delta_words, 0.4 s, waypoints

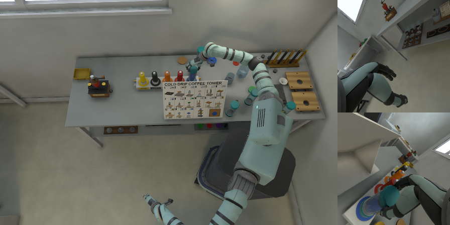R 160 1240 856, 1 100 0, -100 1 -10, 53, tips 13 8 105, 18 73 105, 3 73 105. L -116 1422 32, 1 100 0, 81 -1 -58, 51, tips 13 -8 105, 18 -71 106, 4 -71 105. Base. Camera 1419, -1 92 40, 100 1 0

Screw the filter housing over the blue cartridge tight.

R left 1 down 1 near 2 cw 48 close 15t502515498i499488500m501494500 L right 0 tipaway 0 open 1t500500500i500499500m500500500 B500500500
